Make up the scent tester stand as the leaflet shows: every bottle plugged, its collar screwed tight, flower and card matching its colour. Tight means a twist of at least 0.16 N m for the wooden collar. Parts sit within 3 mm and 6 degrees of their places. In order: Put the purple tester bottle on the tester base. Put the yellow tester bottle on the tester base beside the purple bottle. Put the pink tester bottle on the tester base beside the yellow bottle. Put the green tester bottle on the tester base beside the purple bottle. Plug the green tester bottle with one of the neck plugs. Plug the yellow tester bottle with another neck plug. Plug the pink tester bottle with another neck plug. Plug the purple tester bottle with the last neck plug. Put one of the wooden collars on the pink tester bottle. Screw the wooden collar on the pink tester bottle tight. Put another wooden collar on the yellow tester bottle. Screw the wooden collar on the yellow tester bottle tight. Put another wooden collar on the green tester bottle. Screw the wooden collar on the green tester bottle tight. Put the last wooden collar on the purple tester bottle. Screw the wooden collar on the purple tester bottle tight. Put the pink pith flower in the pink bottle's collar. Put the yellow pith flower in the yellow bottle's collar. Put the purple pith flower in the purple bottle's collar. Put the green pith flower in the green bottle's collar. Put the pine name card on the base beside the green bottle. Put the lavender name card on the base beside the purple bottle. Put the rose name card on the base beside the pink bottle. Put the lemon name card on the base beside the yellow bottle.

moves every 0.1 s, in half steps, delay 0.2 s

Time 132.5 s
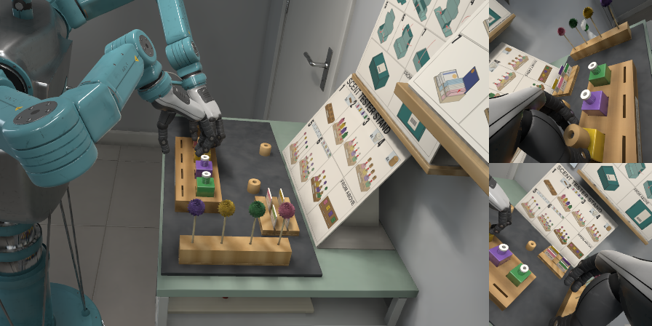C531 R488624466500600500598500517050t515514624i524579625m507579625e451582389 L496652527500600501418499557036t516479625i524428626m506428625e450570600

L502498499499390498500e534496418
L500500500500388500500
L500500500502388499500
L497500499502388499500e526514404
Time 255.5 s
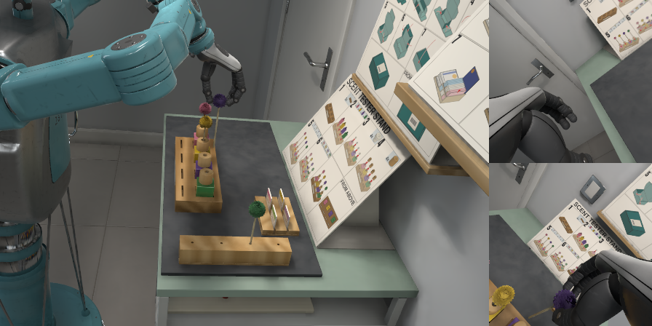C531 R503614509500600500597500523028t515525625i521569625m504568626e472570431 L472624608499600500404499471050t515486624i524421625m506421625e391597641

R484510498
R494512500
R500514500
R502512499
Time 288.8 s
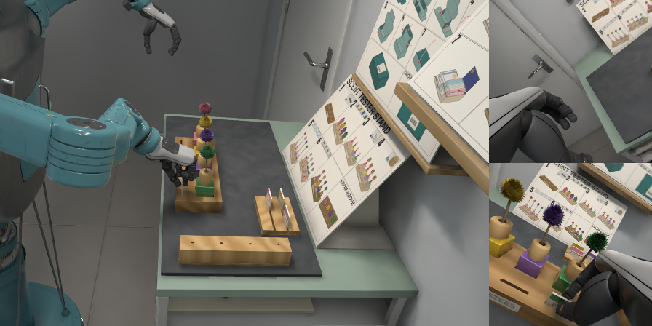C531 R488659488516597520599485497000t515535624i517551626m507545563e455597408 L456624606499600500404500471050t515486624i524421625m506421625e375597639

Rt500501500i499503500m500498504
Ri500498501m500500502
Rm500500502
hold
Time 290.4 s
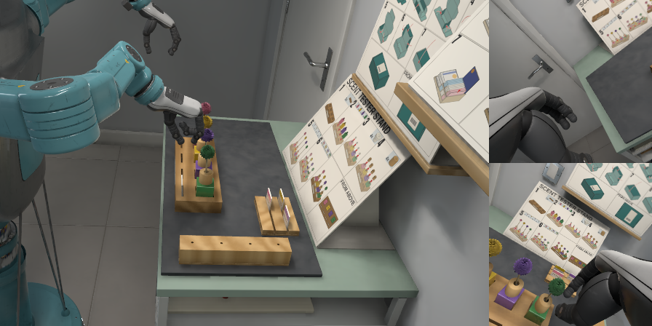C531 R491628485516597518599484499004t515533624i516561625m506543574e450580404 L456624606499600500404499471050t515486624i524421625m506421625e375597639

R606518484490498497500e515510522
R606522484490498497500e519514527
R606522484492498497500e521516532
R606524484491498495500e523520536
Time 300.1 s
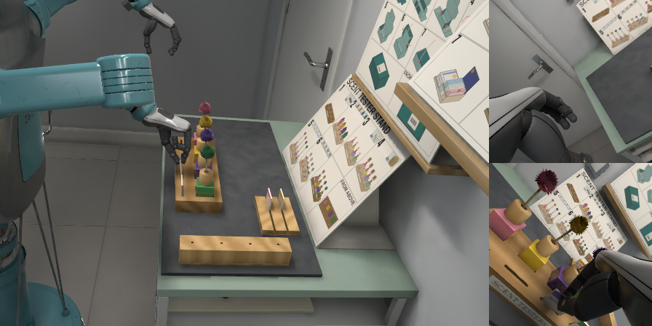C531 R484656507524596483597476503000t515541624i516554625m506545563e462585450 L456624606499600500404500471050t515486624i524421625m506421625e375597639

R506502510503500512500
R507504506504500509500
R504506499504500505500
R502508493509500501500
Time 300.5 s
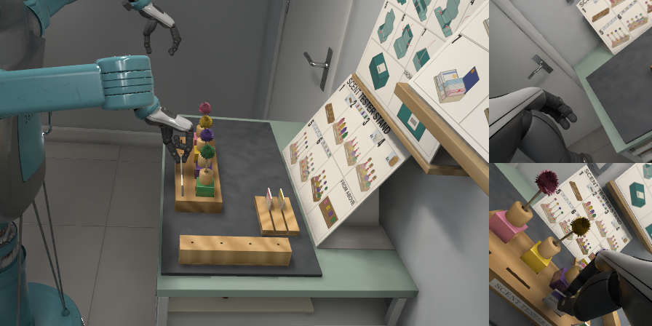C531 R485656509519597485598481502000t515541624i516554625m506545563e463585449 L456624606499600500404500471050t515486624i524421625m506421625e375597639

R501510491515500500500
R503510490519498503500
R503508490519498503500
R500506494512500502500
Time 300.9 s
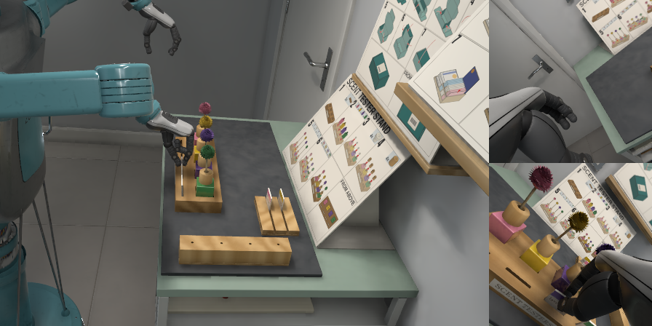C531 R485658507518598493598482501000t515541624i516554625m506545563e463587445 L456624606499600500404500471050t515486624i524421625m506421625e375597639

R499502498504500500500
hold
hold
Rt501506498i501495498
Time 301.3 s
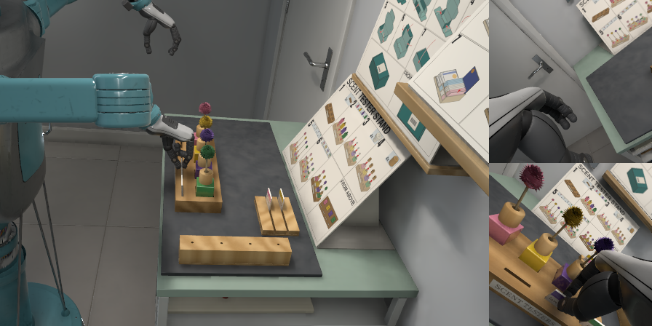C531 R485659507517599500599483501000t515541624i516554625m506545563e463589439 L456624606499600500404500471050t515486624i524421625m506421625e375597639

Rt500502499i500498499
Rt500499500i500501500
R502502499t500499500i500501500
Rt500498500i500502500
R500500500t500498500i499502500
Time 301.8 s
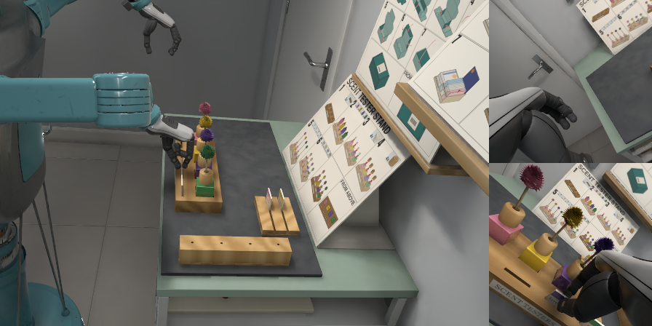C531 R485659507517599500599483501000t515539624i516555625m506545563e463589439 L456624606499600500404500471050t515486624i524421625m506421625e375597639

Rt500494500i499505500m500500502
Rt500495500m500501504
Rm500499507
Rm500499504
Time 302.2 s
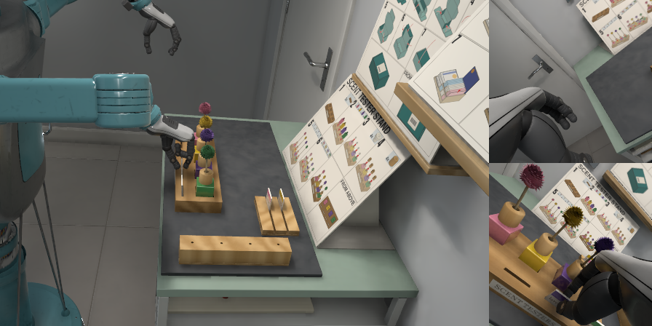C531 R485659507517599500599483501001t515535624i516558625m506545564e463589439 L456624606499600500404500471050t515486624i524421625m506421625e375597639

Rm500498505
Rm500499504
hold
Rm500500502
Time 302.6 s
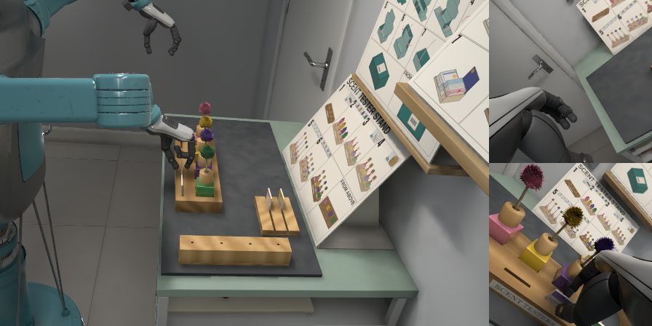C531 R485659507517599500599483501004t515533624i515561625m506543570e463589439 L456624606499600500404500471050t515486624i524421625m506421625e375597639

R500498500m500500502
R498480501
R496456500e494468491
R488428496e489448487
R484410493
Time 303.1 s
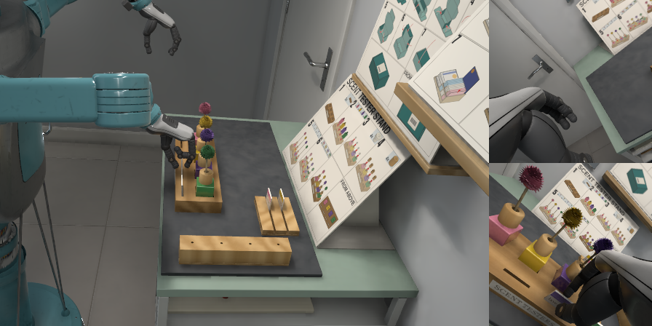C531 R485657507517599500599483501004t515533624i515561625m507543574e463588439 L456624606499600500404499471050t515486624i524421625m506421625e375597639

R501406487502500499500
R529416480504500500500
R562438478506498500500e485478450
R589462475506496500500e490498452
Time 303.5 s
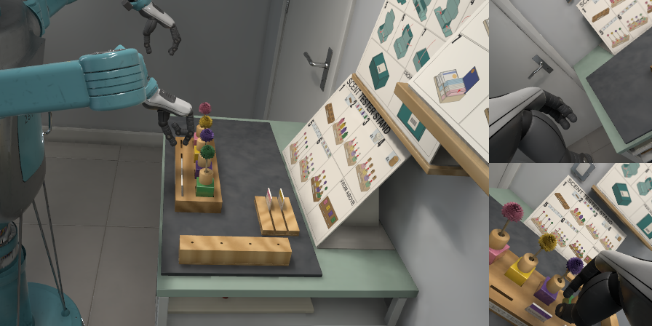C531 R484640505517599500599483501004t515533624i515561625m507543574e460577435 L456624607500600500404500471050t515486624i524421625m506421625e375597639

R604484474506498500500e495512461
R607498472508498499500e500522474
R610502474507498497500e505526479
R608504474507498497500e504524488
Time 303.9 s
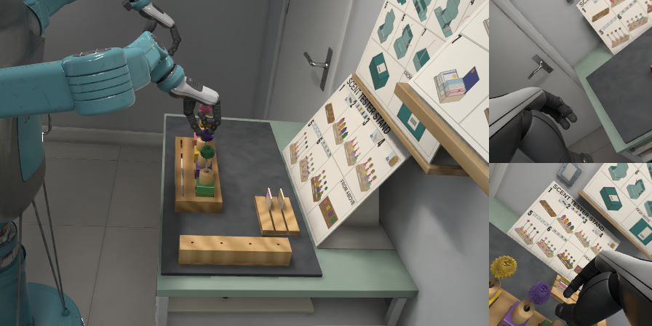C531 R500630500517598505599483501004t515533624i515561625m507543574e458576425 L456624606499600500404499471050t515486624i524421625m506421625e375597639

R604514476507498497500
R601526477507496497500
R587546481
R569566483506498498500
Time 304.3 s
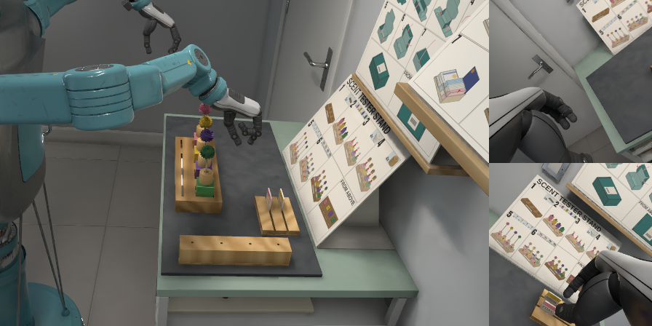C531 R523631494517598511598482502004t515533624i515561625m507543574e459581423 L456624606500600500404500471050t515486624i524421625m506421625e375597639

R546582490e512550515
R528586495e508544514
R513574499e507538512
R502554499e505530507
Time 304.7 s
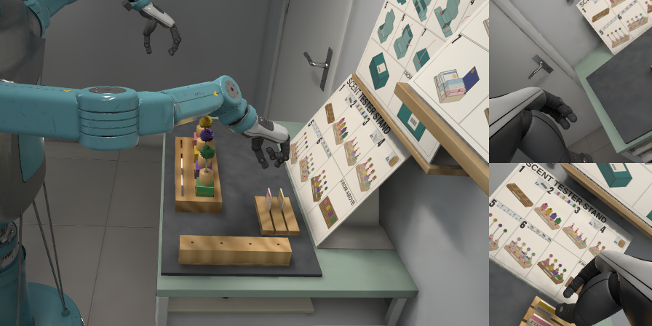C531 R539644491518597514598482503004t515533624i515561625m507543574e461591425 L456624606500600500404500471050t515486624i524421625m506421625e375597639

R498530501e500514500
hold
hold
R501500502
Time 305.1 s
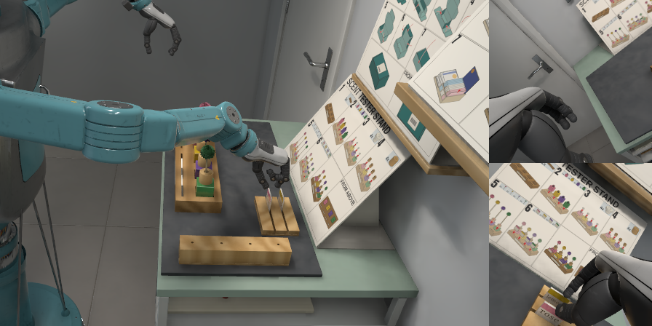C531 R540656490518597515598481503004t515533624i515561625m507543574e462597427 L456624606499600500404500471050t515486624i524421625m506421625e375597639

hold
R500502500
R500508500
R500516500
